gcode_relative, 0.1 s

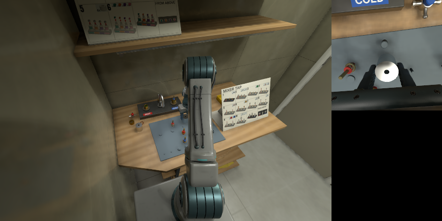R 553 -188 63, 0 0 -100, 0 -100 0, 45. Base. Head -17 46. Camera 1 126 772, 67 -20 -72, -29 -96 0

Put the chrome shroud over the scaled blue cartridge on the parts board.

G91 G1 X0.0 Y-0.1 Z-3.8 A0.0 B0.0 C0.0 S35.5
